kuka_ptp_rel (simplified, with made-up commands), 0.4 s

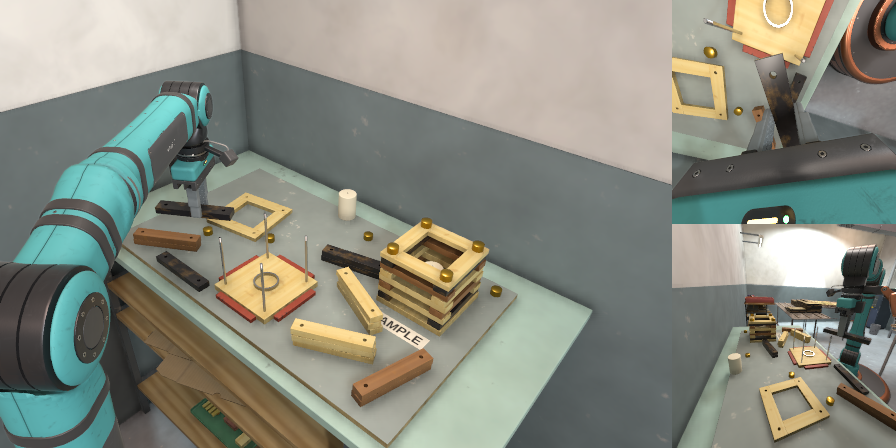R joints -45 -2 95 0 86 -84, 472 410 200, 0 1 -100, -78 -62 0, 28. Base. Camera 43 -439 789, 58 59 -57, 73 -69 2

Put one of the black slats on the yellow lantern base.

PTP_REL {A1 2.57, A2 0.38, A3 -1.18, A4 -0.23, A5 0.73, A6 -19.16}
GRIP(22.4)
